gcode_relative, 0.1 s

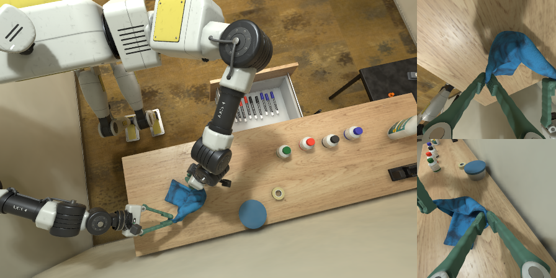R 698 227 334, 23 77 -60, 96 -29 0, 3. L 566 338 329, -3 -34 -94, 74 -64 21, 1. Camera 629 394 1238, -21 5 -98, 22 97 0

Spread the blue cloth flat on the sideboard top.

T1 G91 G1 X2.4 Y-5.3 Z12.1 A-0.3 B0.1 C-0.2 S5.5
T2 G91 G1 X4.6 Y1.1 Z12.1 A-0.4 B-2.2 C-3.2 S5.0
